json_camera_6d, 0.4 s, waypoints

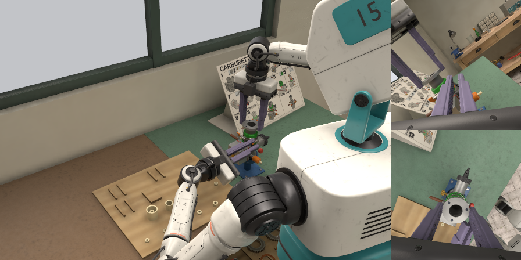R 185 -23 1335, -1 83 55, 80 34 -50, 57. L 182 49 1300, 77 -35 53, 55 79 -28, 12. Base. Camera 914, 1 -83 -55
{"right": {"position": [0.185, -0.023, 1.335], "rotation": [0.605, -0.436, 0.666, 0.796, 0.338, -0.502], "gripper": 0.057}, "left": {"position": [0.182, 0.049, 1.300], "rotation": [0.321, -0.508, -0.799, 0.549, 0.787, -0.279], "gripper": 0.012}, "base": [0.000, 0.000, 0.000]}

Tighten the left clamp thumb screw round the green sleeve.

{"right": {"position": [0.185, -0.022, 1.335], "rotation": [0.606, -0.435, 0.666, 0.796, 0.341, -0.501], "gripper": 0.047}, "left": {"position": [0.186, 0.046, 1.302], "rotation": [0.019, -0.821, -0.571, 0.637, 0.450, -0.626], "gripper": 0.012}, "base": [0.000, 0.000, 0.000]}
